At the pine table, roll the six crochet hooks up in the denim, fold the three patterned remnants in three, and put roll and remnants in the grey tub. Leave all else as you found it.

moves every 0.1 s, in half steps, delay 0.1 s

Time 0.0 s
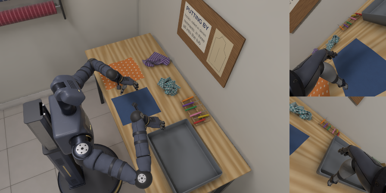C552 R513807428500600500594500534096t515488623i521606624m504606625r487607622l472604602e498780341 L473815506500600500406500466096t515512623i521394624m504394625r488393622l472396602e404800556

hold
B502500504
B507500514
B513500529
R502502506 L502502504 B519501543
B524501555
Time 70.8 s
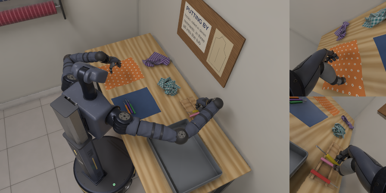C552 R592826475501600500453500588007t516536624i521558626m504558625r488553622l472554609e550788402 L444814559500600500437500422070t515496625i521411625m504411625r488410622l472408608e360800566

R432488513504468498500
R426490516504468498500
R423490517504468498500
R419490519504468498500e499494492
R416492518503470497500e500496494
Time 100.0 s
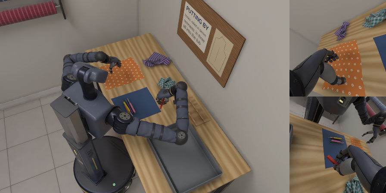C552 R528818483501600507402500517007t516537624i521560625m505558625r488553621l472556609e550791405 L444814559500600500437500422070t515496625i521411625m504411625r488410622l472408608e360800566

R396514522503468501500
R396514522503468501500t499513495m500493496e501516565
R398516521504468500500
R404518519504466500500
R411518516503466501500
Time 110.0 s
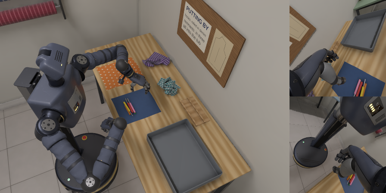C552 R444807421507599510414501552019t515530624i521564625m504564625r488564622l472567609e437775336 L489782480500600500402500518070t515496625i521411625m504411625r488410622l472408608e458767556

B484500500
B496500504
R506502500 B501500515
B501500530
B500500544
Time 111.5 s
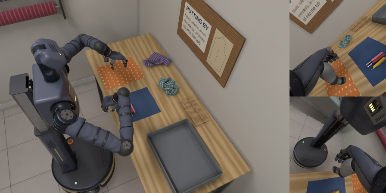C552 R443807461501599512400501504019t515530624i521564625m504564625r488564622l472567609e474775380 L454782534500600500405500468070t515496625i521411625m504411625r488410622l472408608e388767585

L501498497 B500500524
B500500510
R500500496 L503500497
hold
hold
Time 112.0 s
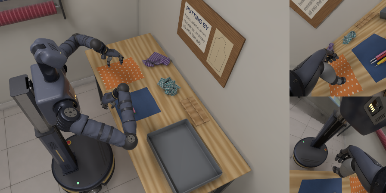C552 R442807465500599513400501498019t515530624i521564625m504564625r488564622l472567609e479775389 L449782539500600500408500462070t515496625i521411625m504411625r488410622l472408608e377767586

hold
hold
R504502498500508500500t500495500i500505500m500505500r499505500l501505500 L498506496t500493500i500508500m500508500r500508500l500507501
R508504494498518501500 L499514492500502500500t500489500i500512500m500512500r500512500l500512501
R514508492499526503500l500503500 L499524487t500489500i500512500m500512500r500512500l500512500
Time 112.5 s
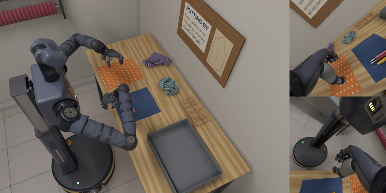C552 R443807465501599512400501502025t515527624i521567625m504567625r488567622l472570609e479775387 L449783539500600500408500462061t515492625i521415625m504415625r488415622l472414610e378768586

R518510490497534503500 L498530486500502500500t500490500i500512500m500512500r500512500l500510500
R520510490496538502500 L500530485500502500500t500490500i500505500m500505500r500505500l500504500
R520510490496538502500 L500530485500504500500i500505500m500505500r500505500l500504500
R518512490499538503500 L500532485t500497500i500503500m500503500r500503500l500503500
R518512490499538503500 L498532486500502500500t500498500m500502500
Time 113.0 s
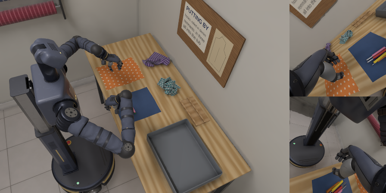C552 R448810462502600509406499534029t515525624i521569625m504569625r487569622l472572609e476775377 L449791535500600500406500465033t515477625i521429625m504429625r488428622l472426609e377771585

R518512492496538502500 L498530486500502500500t501491498i500506499m500503499
R517512493496536502500 L498530486500504500500t500499500i500501500m500501500
R517512493497536503500 L498530486i500499500
R517514493497538503500 L498530486500502500500
R516514496498538501500 L498530486500502500500
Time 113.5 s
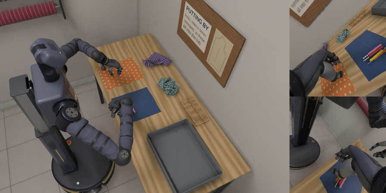C552 R453813460502600505424498565029t515525624i521569625m504569625r487569622l472572609e471775367 L448799531500600500406500467028t515475624i521432625m504431625r488430622l472428610e377776583

R514514496498538501500 L498530486500504500500
R514514498497538503500 L498528486
R513514499497538503500e490492480 L498528486500502500500
R513514499496538502500 L500530485499504498500
R513514501498536501500 L499530487
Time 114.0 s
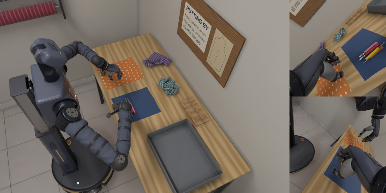C552 R457817459501600502452499588029t515525624i521569625m504569625r487569622l472572609e467774361 L448807527500600500405500469029t515475625i521431625m504431625r488430622l472428610e376780581

R512514502498536501500 L496528486500502500500
R510514504498538501500 L498528486500502500500
R510516504500538500500 L500528485500502500500
R510516504500538500500 L500528485500502500500
R511516506502538499500 L497528482502504499500
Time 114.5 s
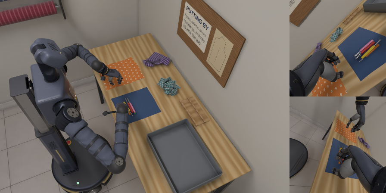C552 R460822460500600500485500599029t515525624i521569625m504569625r487569622l472572609e465775357 L448815523500600500404500472029t515475625i521431625m504431625r488430622l472428610e375785579

R512516508502538499500 L497526482
R511516506502538499500 L497526482499502498500
R511516506502538499500 L499526483499502498500
R510518509500538500500 L498526484e501510493
R510518509500538500500 L497526482500502500500
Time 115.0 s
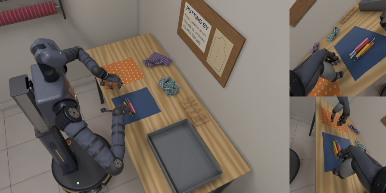C552 R463826462501600501521499598029t515525624i521569625m504569625r487569622l472572609e462780357 L447823518501600500403501474029t515475625i521431625m504431625r488430622l472428610e375789576

R509518507502538499500 L499526483499504498500
R508518508501538497500 L498526484
R508520508499538498500 L496526486500502500500
R506520508500538500500 L499526487500502500500
R507520506502538499500 L500526489501504497500
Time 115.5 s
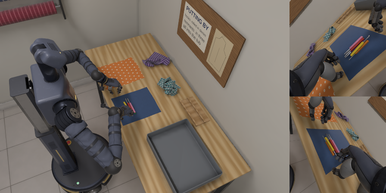C552 R466831464501600501555498584029t515525624i521569625m504569625r487569622l472572609e459790362 L447830514502600500403502476029t515475625i521431625m504431625r488430622l472428610e375793574

R506520504502536499500 L498526490
R503522503499536498500 L497526493500502500500
R501522502499536498500 L498526494500502500500
R499524503500526500500e489524520 L500528496
R501524502500514500500 L499528498
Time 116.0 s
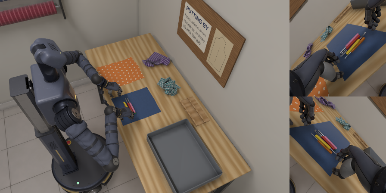C552 R467837465502600502579497561029t515525624i521569625m504569625r487569622l472572609e454800368 L446837512503600501402503479029t515475625i521431625m504431625r488430622l472428610e373796572

R500526500 L500526500
R499528498 L498526501
R500522500 L500520500
R500516500 L500514500
L500508500
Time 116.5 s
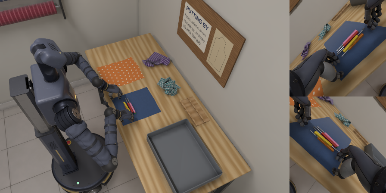C552 R467844465502600502582497558029t515525624i521569625m504569625r487569622l472572609e452802369 L446844512503600501402503479029t515475625i521431625m504431625r488430622l472428610e371798571

hold
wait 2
R500504500 L500502500
R500506500 L503506501
R501506502 L503506501
R503506501 L500506500
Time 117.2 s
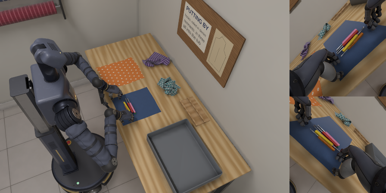C552 R467845465502600502582497558029t515525624i521569625m504569625r487569622l472572609e451803369 L447845512503600501402503479029t515475625i521431625m504431625r488430622l472428610e371798571

R503506501 L500506500
R502506499 L502506499
R500504500 L502504499
Le504494505
hold
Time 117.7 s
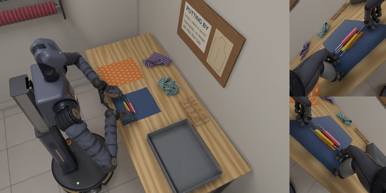C552 R467847465502600502582497558029t515525624i521569625m504569625r487569622l472572609e451803369 L447847512503600501402503479029t515475625i521431625m504431625r488430622l472428610e371799570

hold
R500502500
L500502500
R500502500 L500504500
R500504500 L500504500
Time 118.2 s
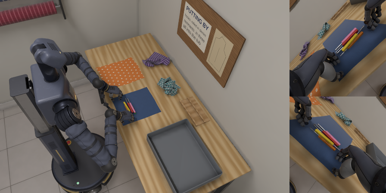C552 R467847465502600502582497558029t515525624i521569625m504569625r487569622l472572609e451803369 L447847512503600501402503479029t515475625i521431625m504431625r488430622l472428610e371798571

hold
hold
R503504501t500504500i500496500m500496500r500494500l500495500 L503504501t500494500i500504500m500505500r500505500l500505500
R505504502 L503504503
R505504502i500496500m500496500r500494500l500495500 L506504504i500505500m500505500r500505500l500505500
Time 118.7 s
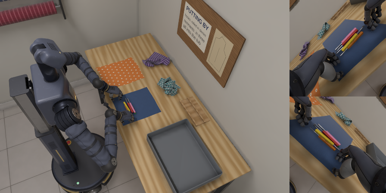C552 R468847466502600502582497558025t515526624i521566625m504566625r487565622l472568609e451803369 L447847512503600500402503479023t515472625i521434625m504435626r488434622l472432610e371798571

R507504501t500504500i500496500m500496500r500494500l500495500 L507504506t500495500i500505500m500505500r500505500l500506500
R508504503i500496500m500496500r500494500l500494500 L506504504t500495500i500505500m500505500r500505500l500506500
R508504503t500504500i500496500m500496500r500494500l501494500 L506504504t500494500i500505500m500506500r500505500l500506500
R507504501t500504500i500496500m500496500r500494500l501494500 L508504503t500494500i500505500m500506500r500505500l500506500
R507504501t500504500i500496500m500496500r500494500l500494500 L509504505t500494500i500505500m500506500r500505500l500506500
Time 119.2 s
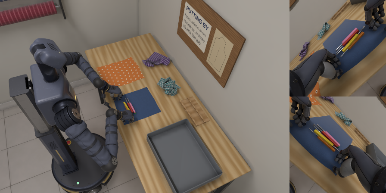C552 R469847466502600502582497558016t515530624i521561625m504561625r487557622l472560609e451803370 L448847513503600500402503479010t515467625i521441625m504442626r488441622l472439610e372798571

R507504501t500504500i500496500m500496500r500494500l500495500 Lt500493500i500505500m500506500r500505500l501506500
R507504501t500505500i500496500m500496500r501494500l500494500 L506506504t500493499i500505500m500506499r500505500l501506500
Rt500505500i500495500m500496500r501495499l500494500 Lt500492499i500506500m500506500r500506500l500506499
Rt500505500i500495500m500496500 Lt500493499i500506499r500506500l500505499
R503504501t500506500i500495500m500496500 Lt500494499m500502499r500505500
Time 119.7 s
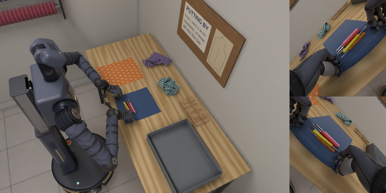C552 R470847466502600502582497558004t515536624i521554625m504554625r488548622l472551610e452803370 L450847513503600500402503479000t515461626i521447626m504450626r488449622l472449609e373798571

Rt500506500i500495499m500496500 L501506502t501488496i499507498m500504498
Rt500506500i500495499m500495500 Lt502479492i499510496m500506496
Rt500507499m500495500 Lt503474489i499513495m501508496
Rt500507499
Rt501507498i499497499m500499499 Li498512495
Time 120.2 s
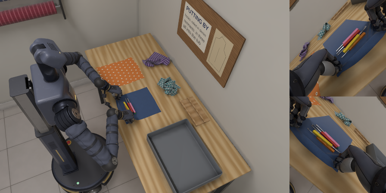C552 R470847467502600502582497558000t515540625i522550625m504548626r488547621l472549609e452803370 L450847513503600500402503479000t515458625i523451625m504450626r488453622l472451609e373798571

Rt502516495i499492497m500497498
Rt503523491i498488495m501494497 Lm500509496
Rt503525490i498487495
Rm501494497
Ri499486494 Lt503475490
hold
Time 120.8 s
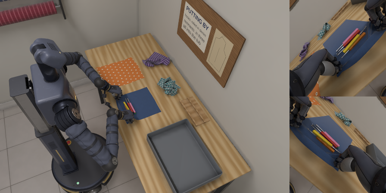C552 R470847467502600502582497558000t513543625i520550625m504548625r488547621l472549609e452803370 L450847513503600500402503479000t514458625i522451625m503450626r488453622l472451609e373798571

hold
hold
Li497512495
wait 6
R499504498t504523490 L498506501
R497504497t504515493i501493497m500500498r499505501l499504501 L496506500t504484494i501507497m502504497r499495500l499495501
Rt502496499i501508501m499511501r499515502l498514501 Lt503503499i501493501m501489500r499482502l498484502
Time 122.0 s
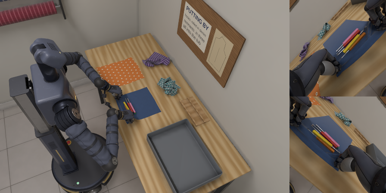C552 R470847467503600502582497558000t513543625i519549625m504548625r488547621l472549609e452803370 L450847513503600501402503479000t512457625i519450625m503450626r488453622l472451609e373798571

R497504497t502479500i501521500m500525502r499524501l499521500 L496506500t503519500i501478501m501483500r499473502l499478501
R497504497t501474501i500521501m500522501r500518500l501521499 L496504500t502523500i501476501m501479500r500483499l501479499
R497504497t501475500i501521499m500519499r501509499l502513499 L496504500t502524499i502477499m501484499r501492498
Rt500483499i501508499m500512498r501506499l502507499 L497504499t501518499i502484497m500492499r501496498l501494499
R495504498t500488499i500502499m500504499 L497504497t501514499i500495499
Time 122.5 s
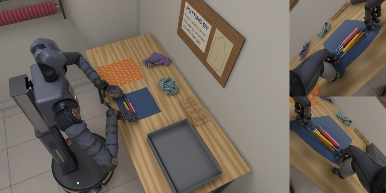C552 R469847466503600502582497558035t515523624i521573626m504572626r487571622l472574610e451803370 L449847513503600500402503479033t515476624i521428626m504428626r487429622l472425609e372798571

Rm500499500l500501500 L495502498i500501500
R495504498t500496500m500497501 L495502498t500502500i499500501r500501500l500502500
Rt500499501 L496502500t500488500i500502500m500502500r500502500l500503500
R497502497t500500501 L496502500t500479498i500506499m500504499r500502500
Rt501501501 Lt501475497i500509499m500505499
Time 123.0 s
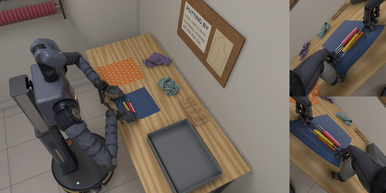C552 R468847466502600502582497558046t515514623i521575625m504575625r488575622l472577609e451803369 L448847512503600500402503479045t516484623i521423625m504425625r487427621l472425609e372798571

Rt501501501 L500502500i500508499m500505499r500503500l500502500
R500504500499500503500t501501501 L500502500499500503500t499513503i500497501m500497501r500497500l500497500
R500506500497500503500t501502501 L502502499498500505500i500494501m500495501
R500508500495500504500 L502504499499500507500m500494502
R500508500495502504500t501502500 L501506502499500507500t500509501m500495501
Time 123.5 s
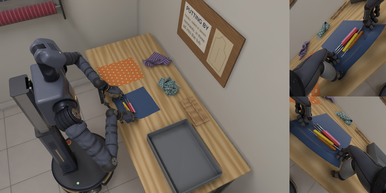C552 R468847466500600500582500558043t515517625i521575625m504575625r488575622l472577609e452803370 L448847512501600500402500479032t515475624i521428625m504427625r487425621l472424609e372798571

Rt501503500 Lt500507500i500497500
R500508500499500503500 Lt500504500
Rt500501500 Lt499500500i500497501m500496502
Rt499500500i501500501 Lt500498500m500496502
Rt499505500i501497501m500496501r500496500l500496500
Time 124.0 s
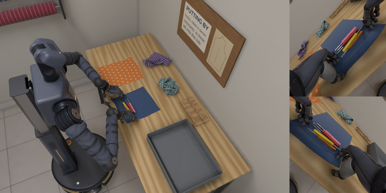C552 R468847466499600499582501558040t516519625i521574625m504574625r488575622l472577609e452803371 L448847512499600499402499479041t515483624i521426625m504426625r487425621l472424609e373798571

R502508499t499511500i500489501m500489501r500489500l500489500 L503508501m500496502
R504510500t501513497i500494499m500497499r500494500l500495500 L503510501
R504512500t503527492i499485496m500493498r500494500l500494500 L503510503
R504512500t504533486i499481493m500491496r500495500l500495500 Lm500495502
R505508502t503525489 L505510502i500497501
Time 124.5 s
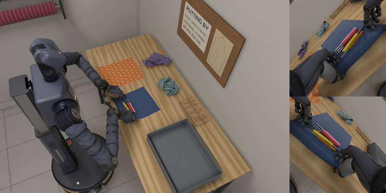C552 R469847466499600500582501558015t516536622i521565624m504567624r488566622l472569609e452803371 L448847512499600499402499479039t515481624i521427625m504427625r487425621l472424609e373798571

R506504504t501511495i500491497m500495499r500496500l500496500 Lm500494502
R508504503t499484507i501506503m500505503
R508504503t498480507m500505503r500502500l500502500 L503510503i500496500
Ri501507504m500504503
Rt499491502i501508503m500503502
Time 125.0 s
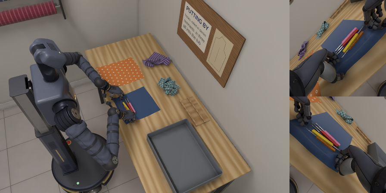C552 R470847467499600499582501558006t516539622i521558623m504561623r488561622l472563609e453803372 L448847512499600500402499479040t515481624i521426626m504426625r487425621l472424609e373798571

Rt500494502m500503502
Rt500496501i500509502
Rt500496501i500509502m500503502 Lm499494502
Ri500509502m500504502
hold
Ri501509502 Li501499500
Rm500505502
Rt501496501
hold
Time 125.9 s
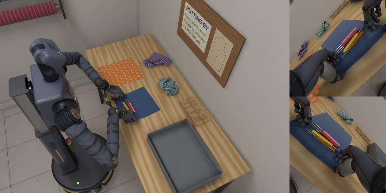C552 R470847467499600499582501558019t515529625i521564626m504563625r488564622l472565609e453803372 L449847513499600500402499479041t515481624i521425626m504425625r487425621l472424609e373798571

Li500500501
Rt500499500 Li500501500
Rm499504501
hold
Li499500500
Rt500501500i500507501 Lm500494502
Rt500502500i500506501
Li500501500
Rm500502501
hold
Ri500504502
Rm501501501
Ri500504501
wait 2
Ri500504501
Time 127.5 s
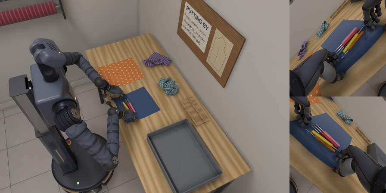C552 R470847467499600500582501558019t515530625i521564626m504565626r488564622l472565609e453803372 L449847513499600500402499479040t515481624i521426625m504425625r487425621l472424609e373798571

Rm500500501 Lm500495502
hold
Ri501503500m499500500
hold
Li501500500
hold
Ri500502501m500500501
Li500499500
Rt500506499i500497500m500495500r500495500l500494500
R502510499t500506500i500495500m500495500 L501508502
R504510500i500495500m500495500r500495500l501494500 L503506501
Rt500504500i500495500m500495500r500495500l501494500 L503506503i499500500m500494502
R502510499t500505500i500495500m500495500r500495500l500494500
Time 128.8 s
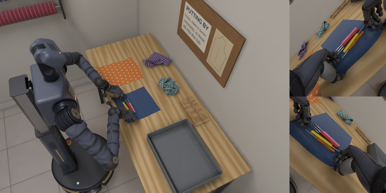C552 R471847467499600500582501558009t515535625i521560625m504558625r488559622l472559610e453803372 L449847513499600500402499479040t515481624i522426625m504426625r487425621l472424609e373798571

R504510498t500506500i500495500m500495500r500494500l500494500 L503506503
R504510500t500506500i500495500m500495500r500494500l500494500
R507510501t500508499i500495500m500495500r500494500 L505506502m500495501
Rt500509499i500495500m500495500r500495500
Ri500494499m500496500
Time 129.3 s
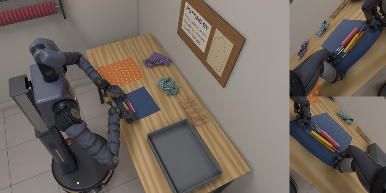C552 R471847467498600499582502558000t515538626i521553626m504550625r488550622l472550610e453803372 L449847513499600500402499479041t515481624i521426625m504425626r487425621l472424609e374798571

Rt500513496i499494498m500497499 Lm500496501
Rt502529489i498485494m501493496 L503506501
Rt504542480i497479490m502490494 Lm499497501
Rt505544478i498478489m501490494
Rt505542479
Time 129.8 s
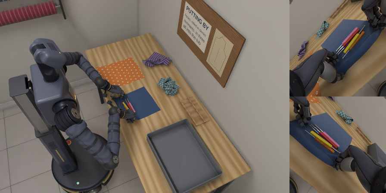C552 R471847468498600499582502558000t514540626i521551626m503547625r488547622l472549610e453803372 L449847513499600500402499479041t515481624i521426625m504424625r487425621l472424609e374798571

Ri497478489 Li501500500
Lm500498502
hold
hold
hold
hold
Lm500498501
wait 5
Lm500498500
hold
hold
Li499500500
Lt500503500i499497500m500495501r500497500l500497500
L500506500500500500500i499496500
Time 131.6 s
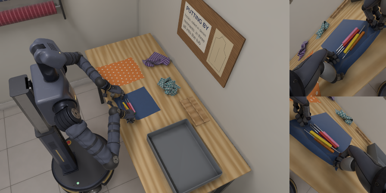C552 R472847467499600499582502558000t516542626i522552626m507549626r488547622l472549610e453803372 L449847513499600500402499479040t515481624i521426625m504425625r487425621l472423609e374798571

L497504499501500497500i500496500m500495501
Li500497500
L498502501t500498500i500501500m500500501r500502500l500501500
L500502500t501494500i500503500m500501500r500506500l500505500
Lt501487498i500507499m500504499
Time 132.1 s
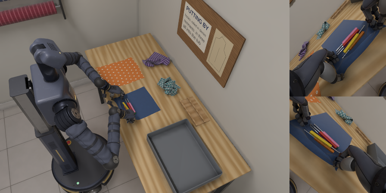C552 R472847467499600499582502558000t516542626i522552626m507549626r488547622l472549610e453803372 L449847513500600500402500479045t515482624i521423625m504422626r487423621l472421609e373798571

L503504501t502477495i500512498m500507498l501504500
L504502500t502472491i500515497m500510498r500503500l501503500
L505500502t502480494i500512498m500508499r500504500l500504500
Lt498516505i500496502m500500502r500502500l500502500
L503502503t498517507i500494503r500506500l500506500
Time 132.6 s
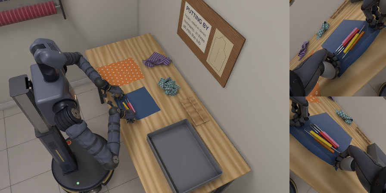C552 R472847467499600499582502558000t516542626i522552626m507549626r488547622l472549610e453803372 L449847513500600500402500479001t517453617i521440623m504433623r487431621l472429609e373798571

Lt499511504i500497501m500499501
L504502500t500501500i500501500r500503500
L505502502t500503501m500502501r500499500l500499500
Lt500499500m500499500r500501500l500501500
Lt500492499i500503500m500501500r500502500
